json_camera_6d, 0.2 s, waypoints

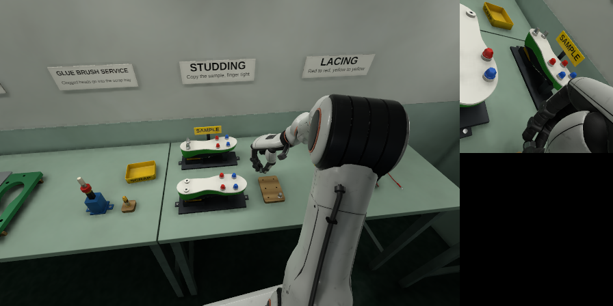R 137 63 914, 1 74 67, -75 -44 49, 5, tips 22 51 177, 34 78 178, 9 77 178, -14 58 87, -31 57 79. Base. Camera 762, 0 -75 -67
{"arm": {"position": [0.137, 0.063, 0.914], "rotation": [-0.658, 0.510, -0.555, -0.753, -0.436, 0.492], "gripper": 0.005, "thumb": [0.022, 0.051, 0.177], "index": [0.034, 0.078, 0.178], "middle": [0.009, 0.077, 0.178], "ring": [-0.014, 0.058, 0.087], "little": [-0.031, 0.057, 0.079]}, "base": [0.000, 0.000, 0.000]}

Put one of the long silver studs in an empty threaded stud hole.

{"arm": {"position": [0.096, 0.044, 0.873], "rotation": [-0.439, 0.603, -0.666, -0.899, -0.289, 0.331], "gripper": 0.000, "thumb": [0.022, 0.055, 0.176], "index": [0.034, 0.076, 0.177], "middle": [0.009, 0.075, 0.177], "ring": [-0.014, 0.058, 0.086], "little": [-0.029, 0.056, 0.078]}, "base": [0.000, 0.000, 0.000]}
